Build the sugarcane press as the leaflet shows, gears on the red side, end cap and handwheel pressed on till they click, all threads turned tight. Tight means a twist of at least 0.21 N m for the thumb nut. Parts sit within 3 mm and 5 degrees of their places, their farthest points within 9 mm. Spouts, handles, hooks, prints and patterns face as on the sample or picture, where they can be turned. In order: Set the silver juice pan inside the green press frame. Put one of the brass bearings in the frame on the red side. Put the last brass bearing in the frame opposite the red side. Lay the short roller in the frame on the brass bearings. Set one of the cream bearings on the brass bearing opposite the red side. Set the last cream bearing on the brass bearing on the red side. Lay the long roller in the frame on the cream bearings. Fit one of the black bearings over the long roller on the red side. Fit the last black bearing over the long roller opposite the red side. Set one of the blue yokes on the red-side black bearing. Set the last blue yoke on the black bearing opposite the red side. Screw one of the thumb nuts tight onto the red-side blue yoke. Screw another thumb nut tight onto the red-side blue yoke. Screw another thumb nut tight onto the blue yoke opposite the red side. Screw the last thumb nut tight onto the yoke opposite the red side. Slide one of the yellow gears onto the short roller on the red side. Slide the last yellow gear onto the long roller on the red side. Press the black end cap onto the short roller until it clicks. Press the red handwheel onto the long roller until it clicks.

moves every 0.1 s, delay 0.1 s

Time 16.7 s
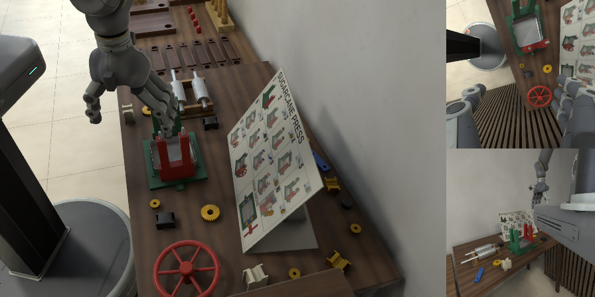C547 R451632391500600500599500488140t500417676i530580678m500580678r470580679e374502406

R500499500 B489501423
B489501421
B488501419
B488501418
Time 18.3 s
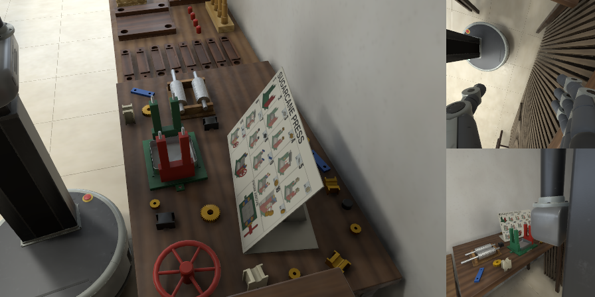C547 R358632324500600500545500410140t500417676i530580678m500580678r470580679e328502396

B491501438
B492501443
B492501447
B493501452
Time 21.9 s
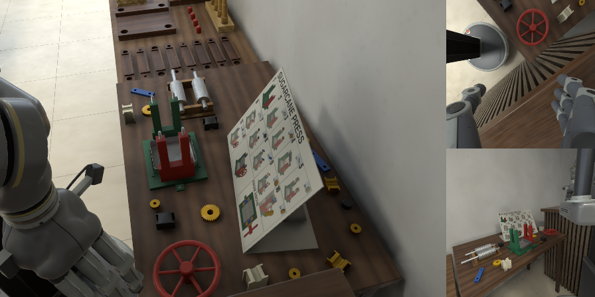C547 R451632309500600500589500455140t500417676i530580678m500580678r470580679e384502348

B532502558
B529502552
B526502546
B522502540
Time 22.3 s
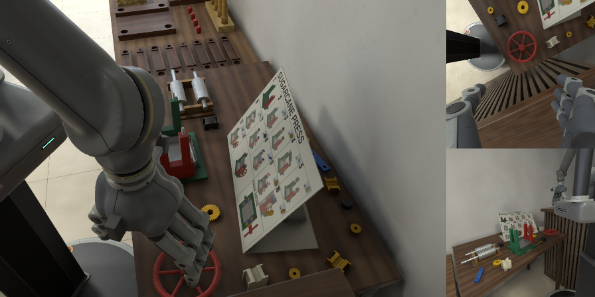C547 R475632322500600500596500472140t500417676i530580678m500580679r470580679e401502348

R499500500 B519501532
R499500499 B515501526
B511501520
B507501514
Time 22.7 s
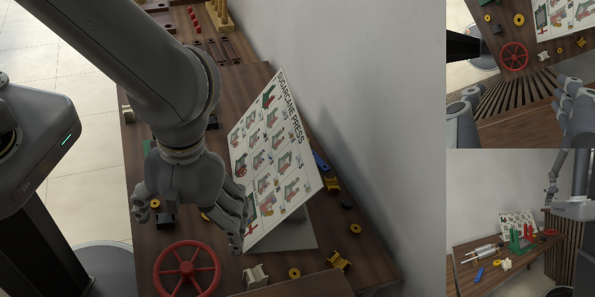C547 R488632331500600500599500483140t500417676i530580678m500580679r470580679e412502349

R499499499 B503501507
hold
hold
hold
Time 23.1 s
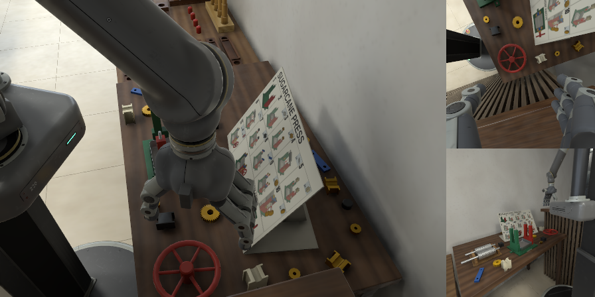C547 R491632333500600500599500485140t500417676i530580678m500580679r470580679e414502349

hold
hold
hold
hold
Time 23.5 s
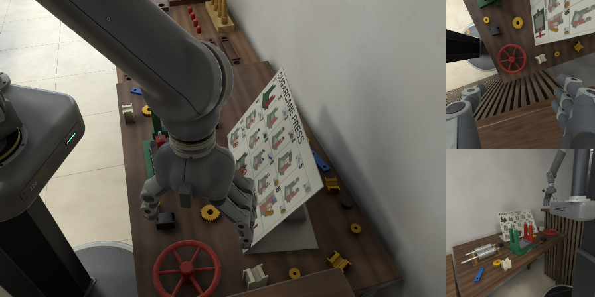C547 R491632333500600500599500486140t500417676i530580678m500580678r470580679e414502349

Ri500501499r500501499 B500500500
Rt500498500i500510497m500502500r500510497
Rt500495501i500526491m500506500r500526491
Rt500492500i500531488m500508500r500531488
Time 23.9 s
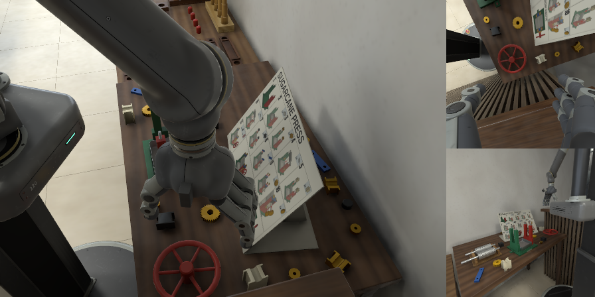C547 R491632333500600500599500486143t500416676i530586677m500582678r470586677e414502349

Rt500493500i500529485m500507500r500529485
Ri500518489m500504500r500518489
Rt500498500i500511491r500511492
Ri500507494r500507494
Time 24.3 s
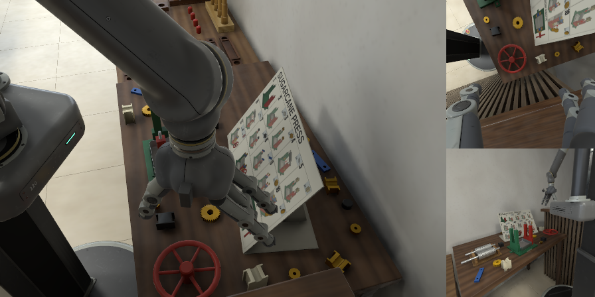C547 R491632333500600500599500486152t500408676i530619661m500590678r470619662e414502349

hold
R501501501t500506500m500494500
R504506504t500512500m500488500
R510514508t500511500
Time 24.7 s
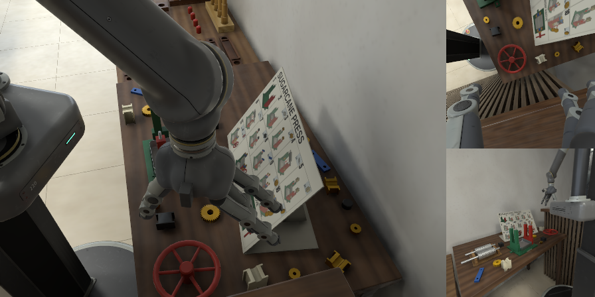C547 R491632333500600500599500486152t500411677i530624657m500587679r470624657e414503349

R523527511t500510499m500490499
R536536512t500508499m500490499
R544538511t500507500m500489500
R547534510t500506500m500488500
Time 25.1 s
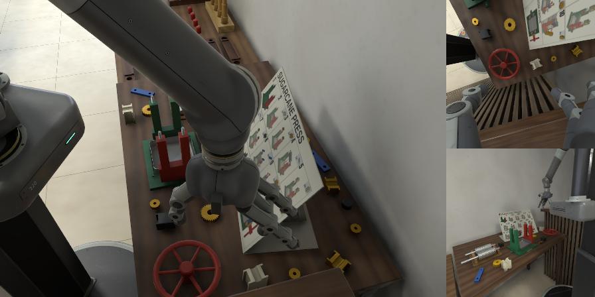C547 R500643337499600500599501486129t500422676i530624657m500574678r470624657e427508342

R549530510t500507500m500488500
R551528509t500507500m500488500
R553525509t500508499m500488500
R554521509t500508499m500488500
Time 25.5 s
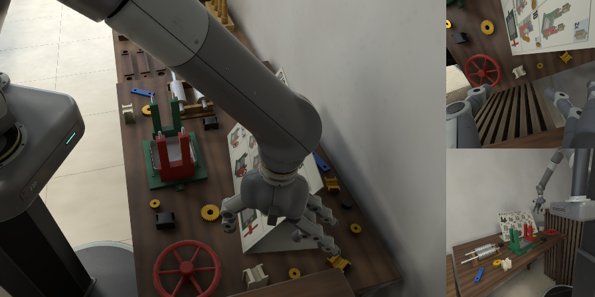C547 R525658342499600500599501486104t500430676i530624657m500558678r470624657e449522338

R555515510t500509500m500488500
R557510510500498498500t500509500m500488500
R558504510500492498500t500510500m500488500
R554504510499485497500t500510500m500488500
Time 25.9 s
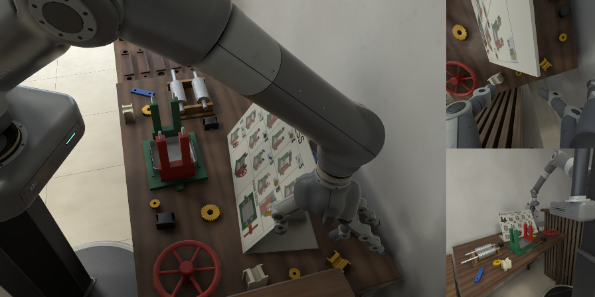C547 R549664346499600500599501488081t500440676i530624657m500544678r470624657e466538339

R546513509500479496500t500510500m500495500
R535525507500474496500t500511500m500495500
R523534503500472496500t500512500m500496500
R514539503501472496500t500512500
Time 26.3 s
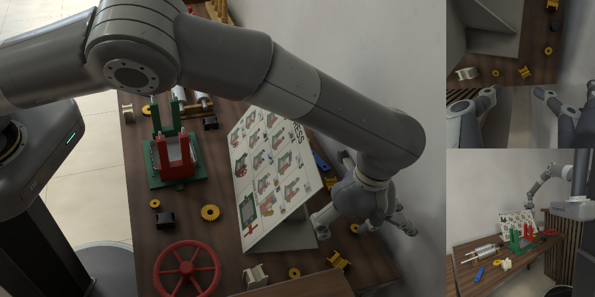C547 R566670350502600500599498516063t500450676i530624657m500536678r470624657e477555342

R507540501501474496500t500512500m500498500
R504538500501476497500t500504499i500499501m500492498r500499501e504527486
R502533499501480497500t500501500i500501500m500499500r500501500e504524487
R501527499501485498500t500504499i500500501m500496499r500500501
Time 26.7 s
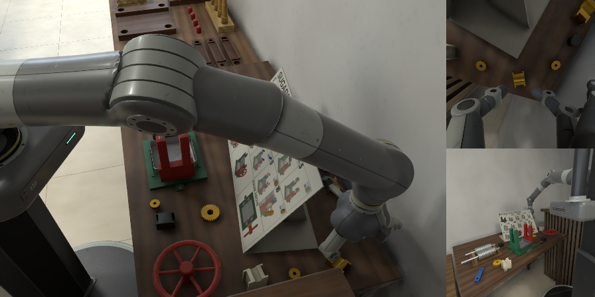C547 R570690351505600504582494556044t500462676i530624657m500530677r470624657e482569338

R501519500501490498500t500512498i500495505m500487497r500495505
R500513500501494499500t500504500i500499500m500503500r500499500
R500507499i500501499m500506501
R499503500500499500500t500497501i500505496r500504496
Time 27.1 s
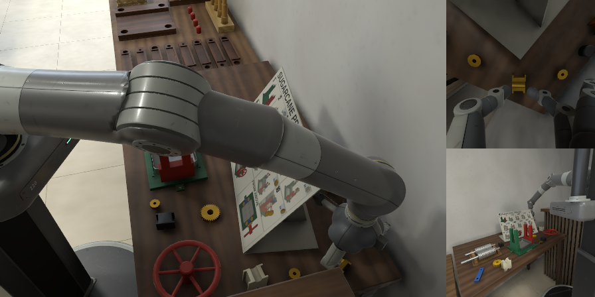C547 R571697350507600506574491567031t500468675i530621661m500523676r470621660e483576336

R500500500i500503497r500503497
Ri500503497r500503497
hold
Rr500503497
R500502500r500503497
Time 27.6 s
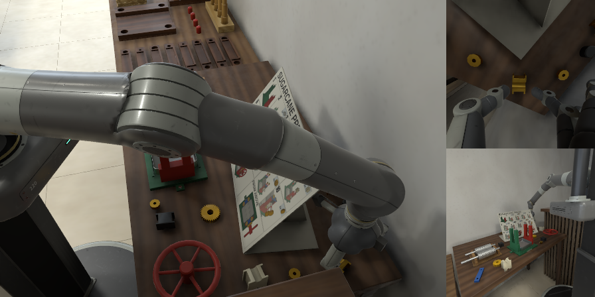C547 R571698350506600506573491568043t500466676i530624657m500532678r470619662e483577335

R500508500r500503497
R500514500r500503497
R500516500r500504496
R499515500
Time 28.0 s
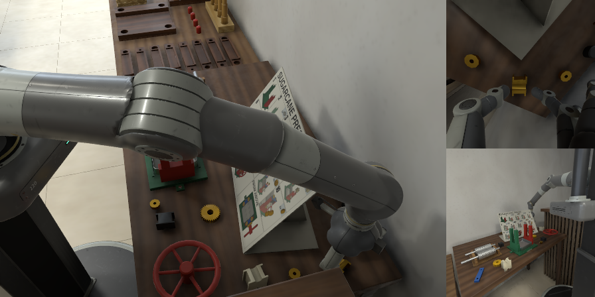C547 R571701350506600506573491568043t500466676i530625657m500532678r470616664e483579336

R500510500r500506495
R500507500
R500505500
Rr500505496
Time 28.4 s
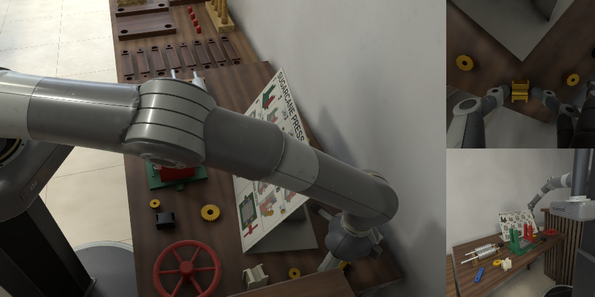C547 R571706350506600506573492568043t500466676i530625657m500532678r470617664e484583336

R500500500r500505496
Rr500505496
Rr500505496
hold
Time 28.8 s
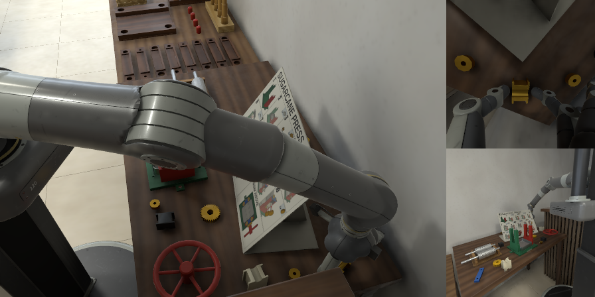C547 R571707350506600506573492568043t500466676i530625657m500532678r470622660e484583336

Rt500504500m500496500
hold
Rt500505500
Rt500504500m500496500
Rt500504500m500496500
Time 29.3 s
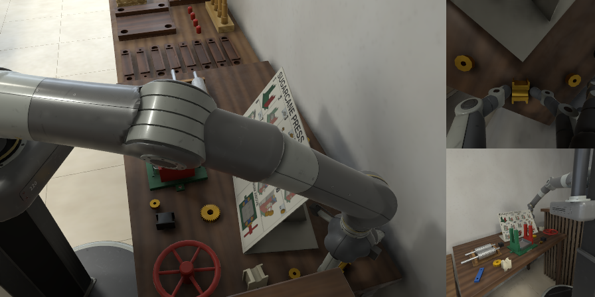C547 R571707350506600506573492568036t500469676i530625657m500529678r470623659e484583336

Rt500504500m500496500
R500500500t500499500m500496500
Rt500501500m500499500
Rt500512496i500496504m500482494r500499500
Rt500524491i500493506m500467485r500496504
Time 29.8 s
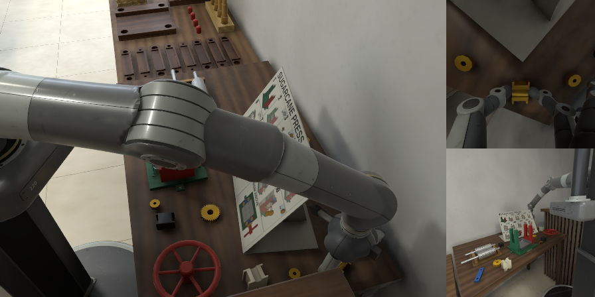C547 R571707350506600506573491568031t500471676i530625657m500525678r470623659e484583336

R500499500t500529488i500493506m500459479r500493506
R500496499500499500500t500528488i500492506r500492506
R502489496500496500500t500528488i500492506m500459479r500492506
R506472490500491500500i500492506r500493505
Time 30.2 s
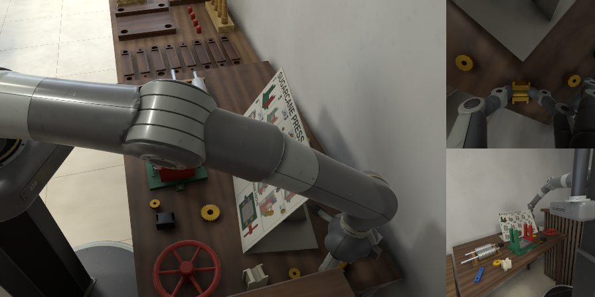C547 R571706350506600506573492568026t500474675i530617663m500523677r470616665e484583336

R510456485500485500500i500492505r500494504
R510446483501481500500i500492505
R510443485501479500500t500522490i500492505m500461478r500496502
R508442488500478500500t500520492i500492505m500459477r500496502
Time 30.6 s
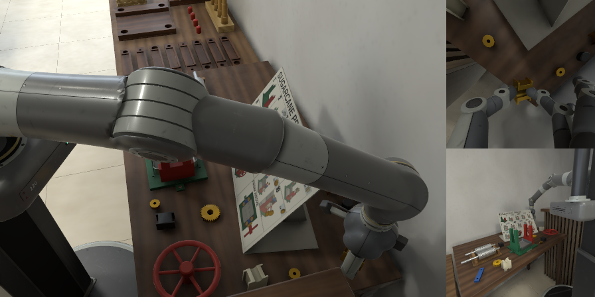C547 R574687344505600508554491584017t500481673i530606671m500521678r470608670e482577333

R504441494500477500500t500519492m500459476r500496502
R499441501500476500500i500497501m500460477r500495503
R494442509499476501500
R488447519499476501500i500499500r500496502e490471504
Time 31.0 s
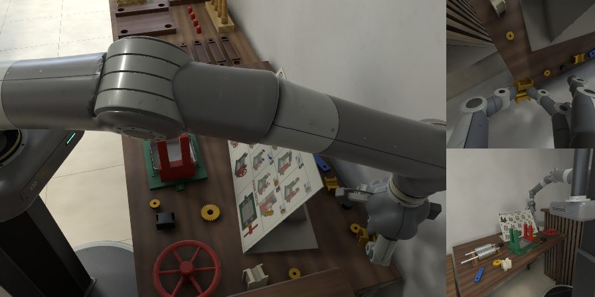C547 R575661342503600509521491597017t500481673i530599675m500521678r470602673e479566333

R483452528500477500500i500497501
R477458533500478501500i500496502
R473463538500480501500i500496502r500498501
R469469542500485501500
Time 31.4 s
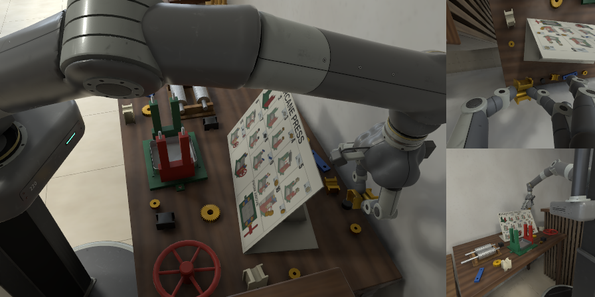C547 R569643352500600509491491599017t500481673i530597675m500521678r470599675e473552334

R466474543500489501500
R464479543
R462483543
R460487543
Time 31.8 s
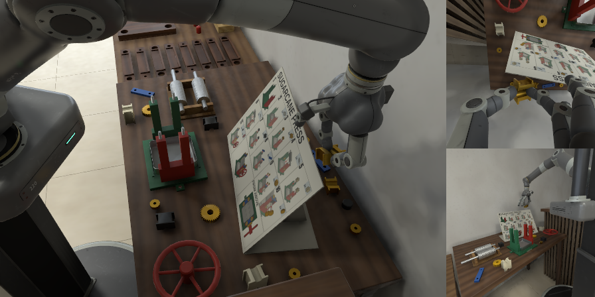C547 R553631373498600508474492596017t500481673i530595676m500521678r470598676e465537338

R458491541t500518493m500459476r500499500
R456495538e479478506
R454498536
R452502533r500498501
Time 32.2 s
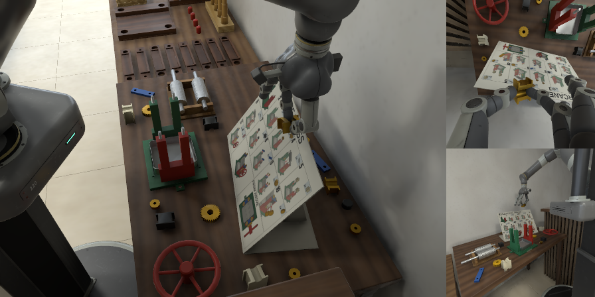C547 R534628391498600508474492596017t500480673i530595676m500521678r470596676e455525342

R451506531
R450510528
R449513524
R448516521
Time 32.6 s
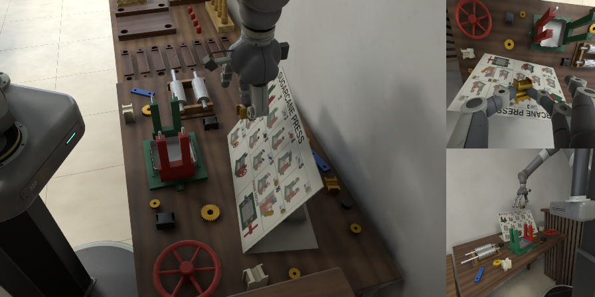C547 R512632405498600508474492596018t500480673i530595676m500521678r470595677e445516347

R448518519
R448520516
R449522514
R449524512
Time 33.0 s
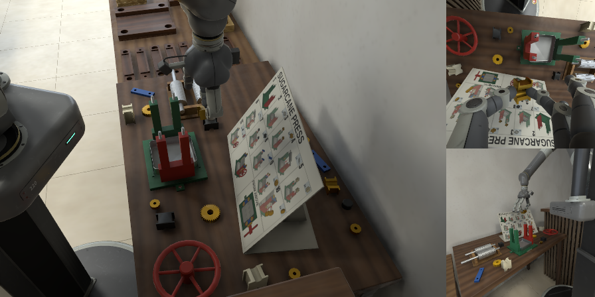C547 R489641413498600508474492596018t500480673i530595676m500521678r470595677e437511352

R452525510
R461523507
R472518504m500459475
R484512502
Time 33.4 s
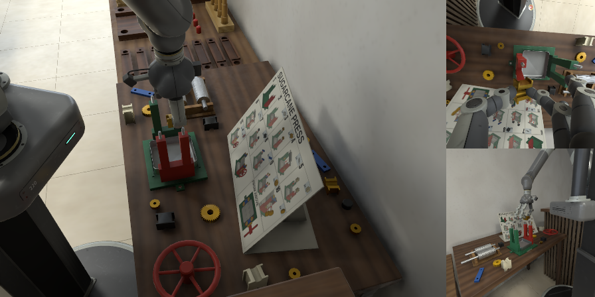C547 R470651417498600508474492596018t500480673i530595676m500521678r470595677e434509357

R492506501
R497503500
R499501500
hold
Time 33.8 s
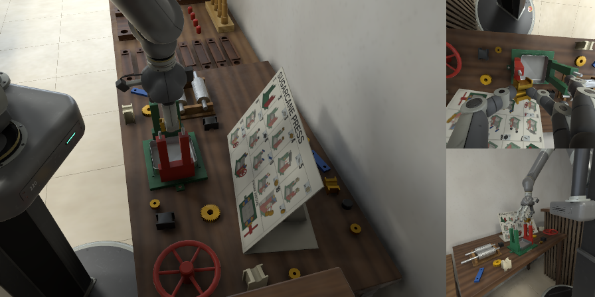C547 R467654417498600508474491596018t500480673i530595676m500521678r470595677e435509359

hold
R501502499504500501500
R501505497509500501500
R502506495511500502500
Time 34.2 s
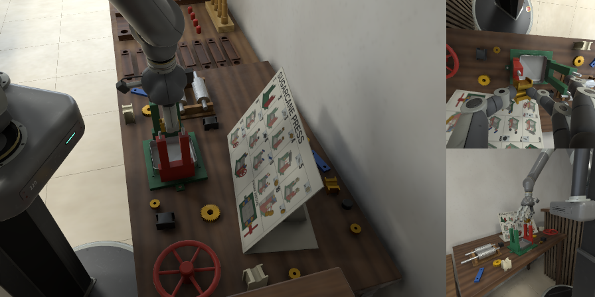C547 R467655417497599513474487596018t500480673i530595676m500521678r470595677e436509357

R501506496510500502500
R501506497510501502500t500518494m500458474
R501506498510501502500
R500510498
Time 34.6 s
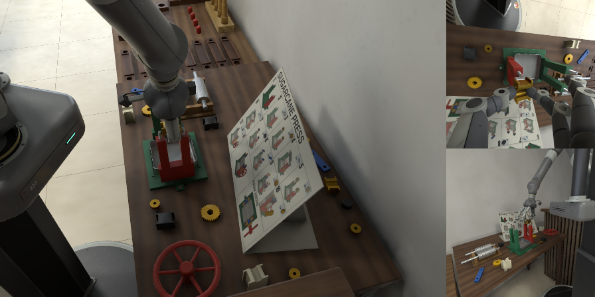C547 R468658416494596528476472593018t500479674i530595676m500520678r470595677e440514345

R500513498502500500500t500522490m500462478
R500511501
R500507501
R500504499
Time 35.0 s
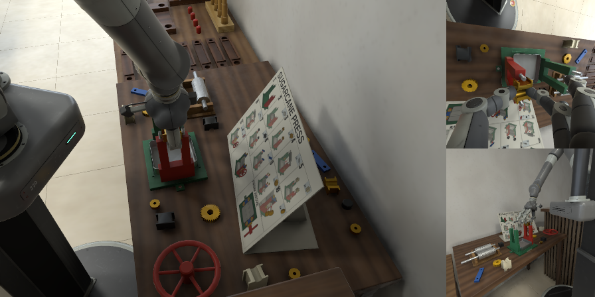C547 R468663416494595531476468592017t500480673i530595676m500521678r470594677e445518342

R500503500
R500501501
hold
hold
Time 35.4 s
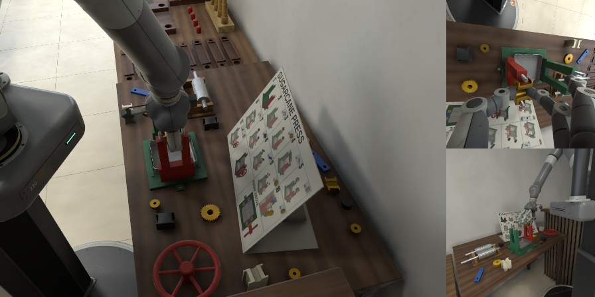C547 R468664416494595531476468592017t500480673i530595676m500521678r470594677e446518343

hold
R500507501
R500517501
R500528501
R500538501
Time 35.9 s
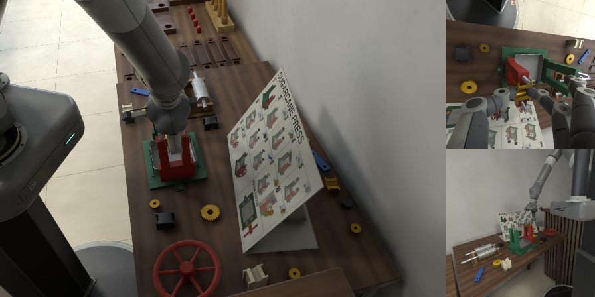C547 R468667415494595531475468591018t500480673i530595676m500521678r470594677e449520344

R500540501
R499535501
R499526501
R499516501
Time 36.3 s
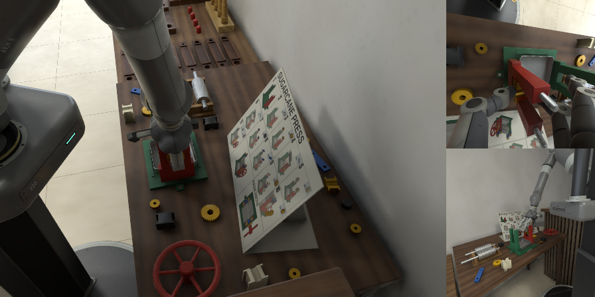C547 R468683415493594532476467591018t500479674i530595676m500520678r470594677e461529351

R500509501
R500510501
R500510501
R500511501
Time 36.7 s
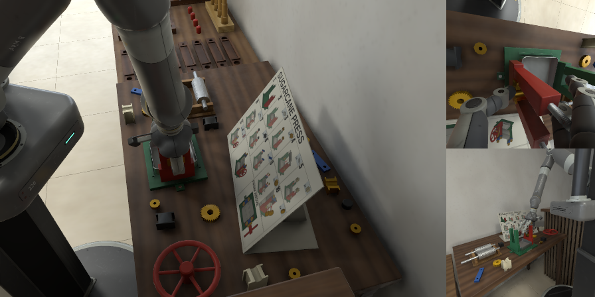C547 R468686416494595531475468591018t500478674i530596676m500520677r470595676e463530355

hold
hold
R500505500t500522491i500497501m500466482
R500500500500500501500t500517494m500473487r500498500
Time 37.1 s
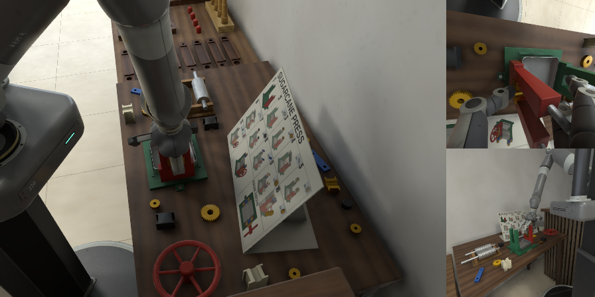C547 R468686416494595531475469592018t500478674i530597676m500519677r470595676e462530357

R500500502497500500500t500511496m500480491
R499501503492500499500t500509497m500485493
R499503504489500498500t500507498m500488495r500501500
R498505504488500498500t500506498m500490496e488493550
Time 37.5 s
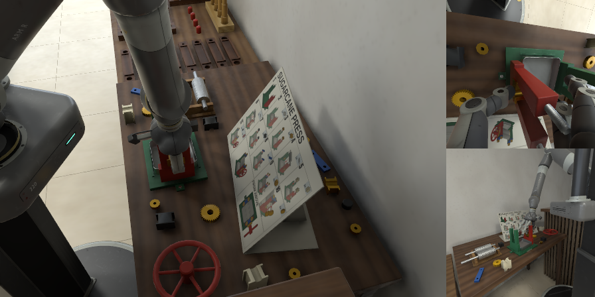C547 R468686416495597525475474593020t500477675i530594676m500520677r470593677e460527364

R498505504489500498500t500506498m500493498e489497543
R499504503491500498500t500506498m500495499e490499537
R499504502494500499500m500496499e493500526
Rt500508498m500495499
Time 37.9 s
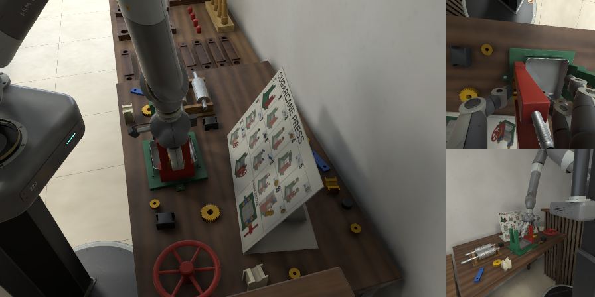C547 R467688417497599511474489596021t500474676i530594676m500519676r470594677e456525381

R500503500t500508498m500497500
Rt500507498
hold
hold
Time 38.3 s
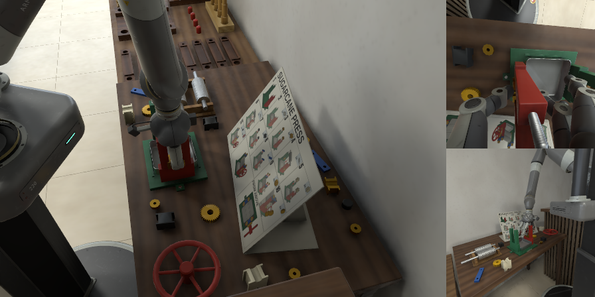C547 R467688417498600509474490596021t500474676i530594676m500519676r470594677e455525383

R499504501t500503499m500498500
Rt500501500m500499500
Rt500499500m500502500
R500504500t500498500m500504501
Rt500496500m500505501
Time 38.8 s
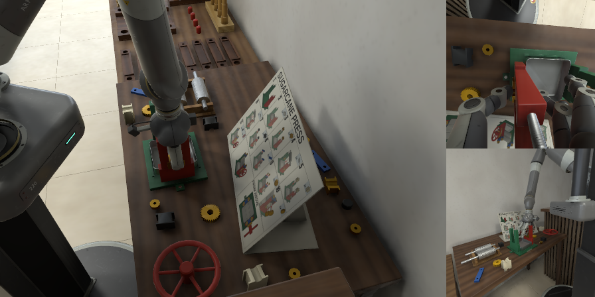C547 R467688417498600509474491596022t500472676i530594676m500518675r470594677e455525383

Rt500495500i500509496m500509502r500509496
R500498500t500495500i500519489m500513504r500517491
R500492500t500497500i500520489m500516505r500517490
R500485500t500499500i500519488m500509503r500516490
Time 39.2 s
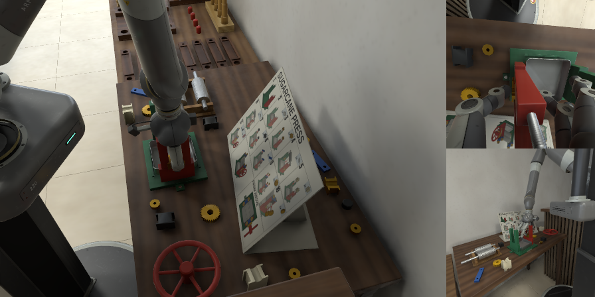C547 R467688417498600509474491596033t500468676i530602673m500524676r470602673e455525383

R499479499i500513491m500502500r500514490
R500476499i500508493m500498500r500511491
R500476499i500505496m500498499r500507494
R500477499i500504496r500504496
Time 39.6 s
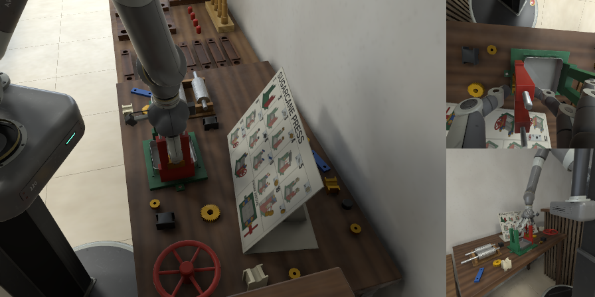C547 R467679417498600509474491596042t500467676i530621660m500532678r470620661e450520377

R501475499
R502466499
R502455498i500505496
R502447495i500503497
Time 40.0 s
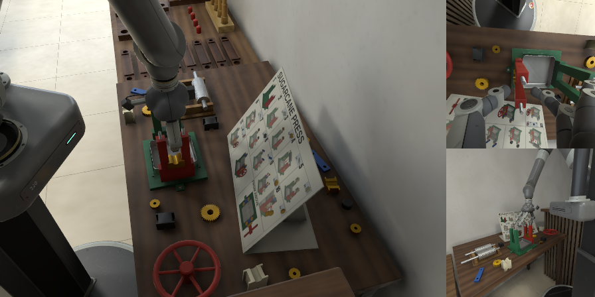C547 R468664417498600509474491596040t500467676i530622660m500531678r470624657e442513369

R501444495i500503497
R495447499i500501499
R488455504
R484481512
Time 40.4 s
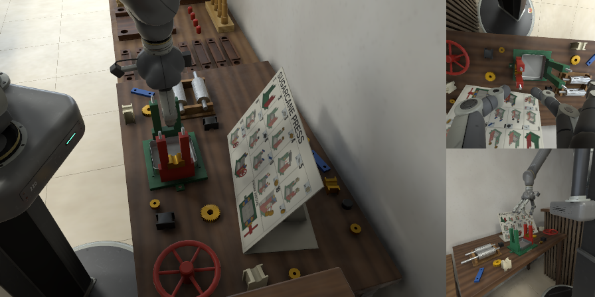C547 R467643415498600509474491596040t500467676i530625657m500531678r470624657e419503363

R484510517
R497526509
R511527497
R514519492
